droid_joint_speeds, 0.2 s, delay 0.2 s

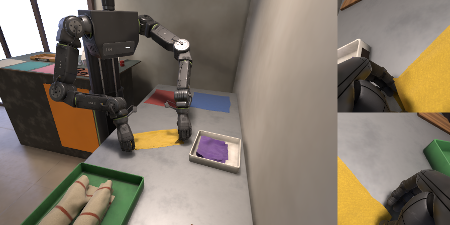R joints 8 25 -29 98 8 -70 52, 474 -188 825, -12 15 -98, 94 -29 -16, 23, tips 13 22 105, 18 57 105, 3 57 105, -10 57 102, -23 59 92. L joints 72 13 -119 59 76 -29 28, 571 45 826, -17 11 -98, -81 55 20, 30, tips 13 -18 104, 17 -60 105, 4 -61 105, -11 -61 102, -23 -63 92. Torso joints 841. Base. Camera 1092 -549 1383, -63 61 -48, 69 73 3

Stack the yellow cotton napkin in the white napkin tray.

[-0.03, 0.06, 0.03, 0.25, -0.13, -0.10, 0.04, 0.72, 0.000, 0.000, 0.000, 0.000, 0.000, 0.000, 0.000, 0.000, 0.000, 0.000, 0.000, 0.000, 0.000, 0.000, 0.000, 0.11, 0.13, 0.04, 0.23, -0.24, 0.06, 0.23, 0.62, 0.000, 0.000, 0.000, 0.000, 0.000, 0.000, 0.000, 0.000, 0.000, 0.000, 0.000, 0.000, 0.000, 0.000, 0.000, 0.000, 0.000, 0.000, 0.00]
